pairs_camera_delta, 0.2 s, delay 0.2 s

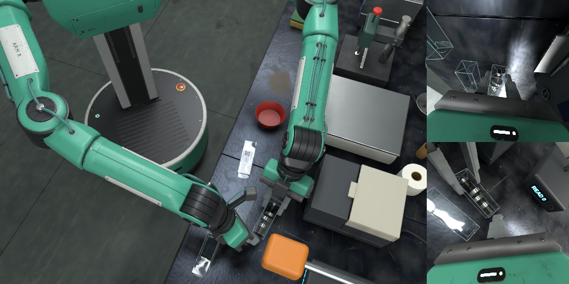R 96 236 886, 60 51 62, 39 49 -78, 0. L 153 163 930, -21 76 62, 86 44 -25, 32. Camera 921, -2 -48 -88

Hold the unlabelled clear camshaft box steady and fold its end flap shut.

R: position x=-24 y=-28 z=-39 rotation rx=+0.1 ry=+0.0 rz=-0.1 | L: position x=+2 y=-11 z=-8 rotation rx=-0.2 ry=+0.2 rz=-0.2 grip=+24
